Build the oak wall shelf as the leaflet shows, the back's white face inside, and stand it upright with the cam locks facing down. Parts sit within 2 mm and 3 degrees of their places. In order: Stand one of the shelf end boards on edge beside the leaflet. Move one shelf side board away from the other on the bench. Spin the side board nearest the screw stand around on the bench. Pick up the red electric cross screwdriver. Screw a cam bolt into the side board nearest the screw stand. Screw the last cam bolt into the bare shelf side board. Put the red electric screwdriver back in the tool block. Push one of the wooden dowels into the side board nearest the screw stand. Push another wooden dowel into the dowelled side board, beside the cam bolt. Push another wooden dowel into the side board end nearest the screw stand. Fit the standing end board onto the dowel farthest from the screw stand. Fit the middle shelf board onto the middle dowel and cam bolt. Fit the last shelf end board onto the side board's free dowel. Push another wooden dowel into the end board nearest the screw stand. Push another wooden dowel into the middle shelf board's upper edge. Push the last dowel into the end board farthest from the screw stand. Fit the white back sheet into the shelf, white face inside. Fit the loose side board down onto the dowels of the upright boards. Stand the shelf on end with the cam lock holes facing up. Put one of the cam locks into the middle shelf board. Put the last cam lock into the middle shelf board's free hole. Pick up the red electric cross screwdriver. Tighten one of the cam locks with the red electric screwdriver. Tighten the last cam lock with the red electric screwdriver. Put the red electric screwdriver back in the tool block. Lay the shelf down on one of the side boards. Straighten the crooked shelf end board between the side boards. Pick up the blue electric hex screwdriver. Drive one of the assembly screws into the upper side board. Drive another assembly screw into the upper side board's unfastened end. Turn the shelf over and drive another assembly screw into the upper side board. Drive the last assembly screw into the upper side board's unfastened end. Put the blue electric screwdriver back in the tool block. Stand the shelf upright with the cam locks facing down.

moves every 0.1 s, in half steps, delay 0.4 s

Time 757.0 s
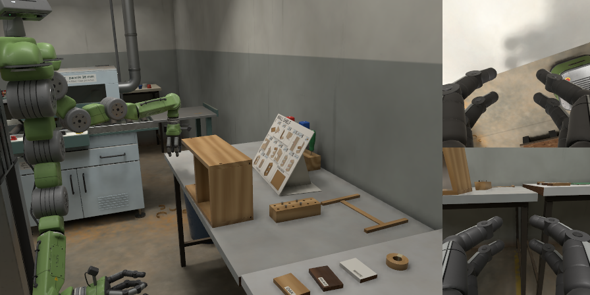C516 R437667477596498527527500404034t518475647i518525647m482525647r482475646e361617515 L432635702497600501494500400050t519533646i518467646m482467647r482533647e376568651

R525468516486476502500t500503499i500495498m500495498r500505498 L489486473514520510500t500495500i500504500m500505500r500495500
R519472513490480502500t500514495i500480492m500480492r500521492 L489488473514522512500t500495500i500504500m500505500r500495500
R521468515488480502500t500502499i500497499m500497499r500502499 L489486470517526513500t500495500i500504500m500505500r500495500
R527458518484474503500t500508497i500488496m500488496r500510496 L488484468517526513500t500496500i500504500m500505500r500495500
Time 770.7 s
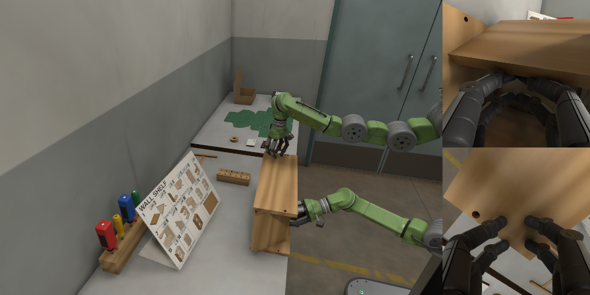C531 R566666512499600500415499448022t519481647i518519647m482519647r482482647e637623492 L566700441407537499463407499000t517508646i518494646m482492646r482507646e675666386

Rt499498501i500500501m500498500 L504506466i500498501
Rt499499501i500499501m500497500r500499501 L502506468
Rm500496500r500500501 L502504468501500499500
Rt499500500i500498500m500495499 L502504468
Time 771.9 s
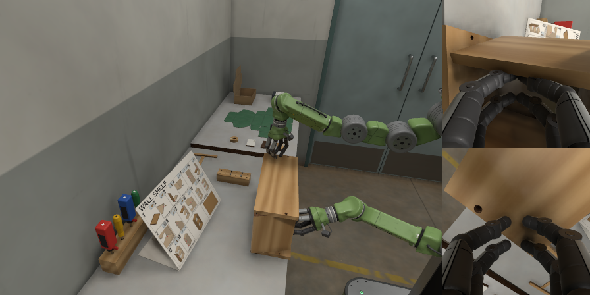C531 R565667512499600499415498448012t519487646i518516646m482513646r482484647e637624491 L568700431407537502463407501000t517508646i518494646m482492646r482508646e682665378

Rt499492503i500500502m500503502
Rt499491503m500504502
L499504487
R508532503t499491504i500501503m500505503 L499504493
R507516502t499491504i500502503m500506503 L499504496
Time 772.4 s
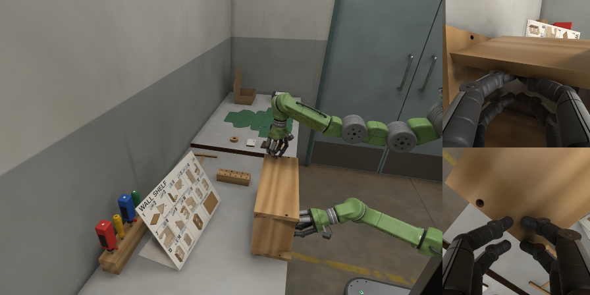C531 R565667512498600499415498448009t519489645i518514645m482512645r482485646e637624491 L568700429407537502463407501000t517508646i518494646m482492646r482508646e683665377

R506498497501500499500t499491504m500507503 L497504500
R500486486t500492503i500502502
R498478469t500495501i500502501 L501500499t501499500i500499500m500501500r500499500
R494478442t501502499i500500499m500499499 Li500501499m500502499r500498499
R491490421t501505498i500500498m500497498 L504498496t500498499
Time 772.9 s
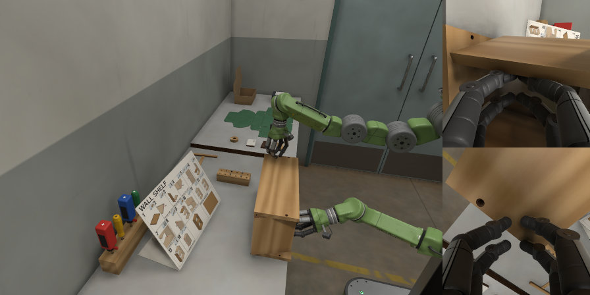C531 R565667512499600499415499448012t518486646i518514647m482513646r482485646e637623492 L568700429407537502463407501000t517509646i518494646m482492646r482508646e683665378

R488496412501498499500t501505498 Lt500499500m500501500
R488498412
R488498412e488496456 Lr500499500
R491502421t500501500e488500459 Li500499500r500501500
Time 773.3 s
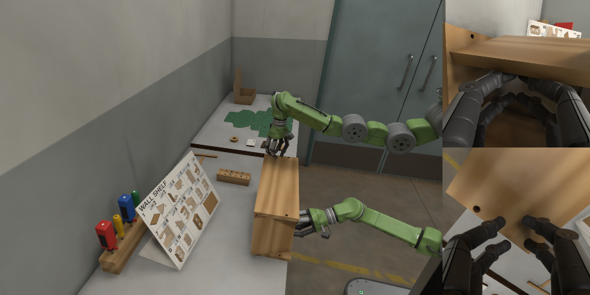C531 R564664506499600499415499448020t518479649i518515648m482518648r482485646e637622488 L568701430407537501463407501000t518509646i518493646m482492646r482508646e683665377

R494512445500498500500e491506473 Lm500500499
R498522472e493514487 Lm500499500e499492501
R500528489e497516494
R503526497500500500500e500516497
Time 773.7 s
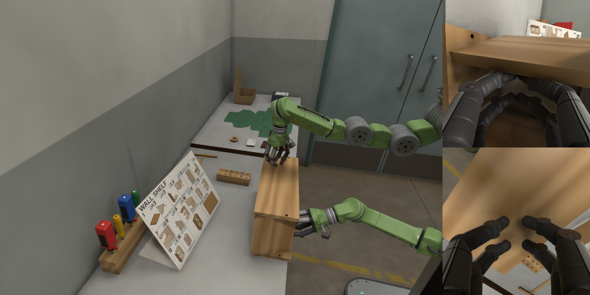C531 R561663487500600500415500447015t519484647i518515646m482515646r482485646e636620479 L568701430407537502463407501000t518509646i518493645m482492646r482507646e683666377

R506532500e499524501 Lt500501500e499502501
R504542499
R503542500r500500501
Lm500501500
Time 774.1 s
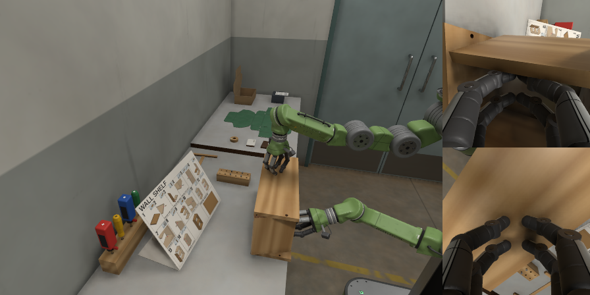C531 R560667480500600500416500446014t519485647i518515646m482515646r482485646e635622475 L568700430407537502463407500000t518508646i518492645m482492646r482508646e683665378

Ri500500501m500500501 Lt500498500i500502500m500502500r500498500
Lt500498499m500503499r500497499
Lm500502499r500498499
Rt499500502i500500502r500501501 L497502497i500501500m500501500r500499500
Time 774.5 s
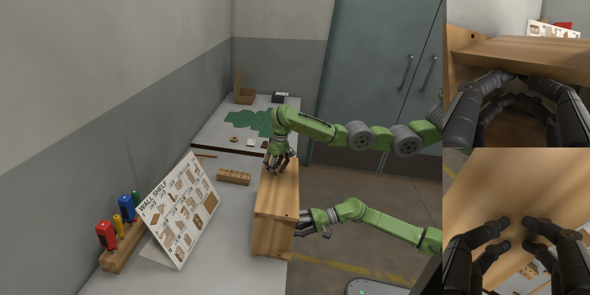C531 R560667480499600500416499446014t519485646i518515646m482515646r482485646e634623475 L568700430407537502463407500001t518509646i518492645m482492646r482508646e682665378

L497502494t501500500i500500499
L497502494i500499500m500499500r500500501
R503544500 L496500493
Rm500499501 L497496491
Rr500500501 L499494490r500500499
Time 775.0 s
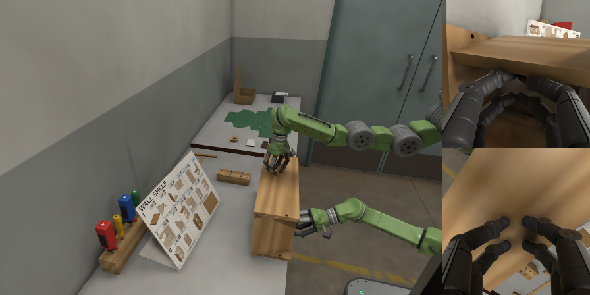C531 R560667479499600501416499446014t519485646i518515646m482515646r482485646e634623475 L568700430407537502463407500000t518508646i518493646m482493646r482507646e682665378

L497494489
Ri500500501 L497494489
hold
L497496489
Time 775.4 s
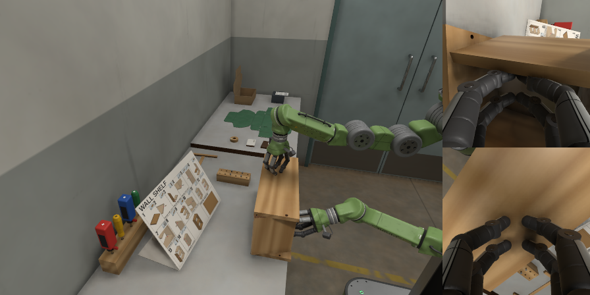C531 R560667480499600500416499446014t519485647i518515647m482515647r482485647e634623475 L568700429407537502463407501000t518507646i518491646m482492646r482507647e683665377

Rr500501501
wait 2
L497494489
L497492489
Rm500501500 L499490487t501503501
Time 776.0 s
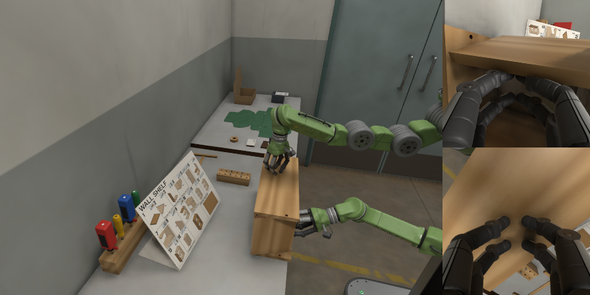C531 R560666479499600500416499446014t519485647i518515647m482515647r482485647e634623475 L568699429407537502463407500000t518506645i518490647m482492646r482508646e683664377

Rt499499501r500501500 L498490486
L498490486
L496490487
hold
Rt499499501
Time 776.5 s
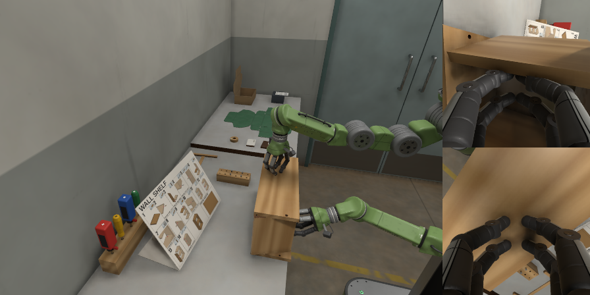C531 R560666479499600500416499446014t519485647i518515647m482515647r482485647e634623475 L569698429407537502463407500001t517506646i518489647m482492646r482508646e683664377

R504544502
hold
Ri500500501 L497496489i500503499r500501500
L500496500t501507501i500499500m500496501r500505501
L508496512t501514501i500491500m500488501r500512501
Rm500500501 L534500515t501518501i500486500m500483501r500516501
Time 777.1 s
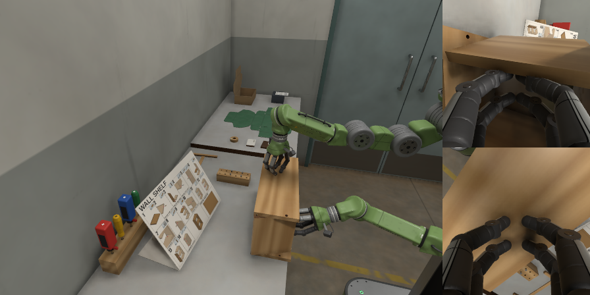C531 R560667479499600500416499447014t519485647i518515647m482515647r482485646e634622475 L569697429407537502463407500001t517506646i518488647m482492646r482508646e683664377

Rm500500501 L558504514t500513500m500486500r500514500
Rt499499501i500501501 L554502510496502498500t500507500
L534502506490502501500
L514504500480504502500i500499499r500501500
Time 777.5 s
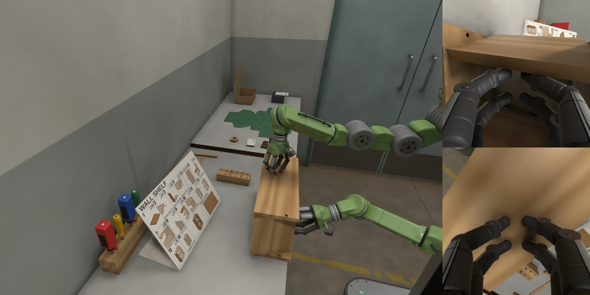C531 R560667479499600500415500447014t518485647i518515647m482515647r482485647e634623475 L570696430407537502463407500016t518516647i518484647m482485647r482515647e683664377

Rm500501500 L502506496472506502500
L496504496466506502500
L494504494463506502500
Rr500500501 L494506494463508502500
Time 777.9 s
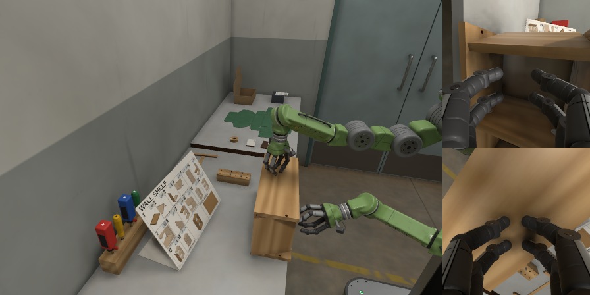C531 R560667479499600500415499447014t518485647i518515646m482515647r482485647e634623475 L581696432407536501464407505035t518526647i518475647m482474647r482526646e687663373

L496506493462508503500
L496504493462508503500
L496506493463508502500
L494506494463506502500
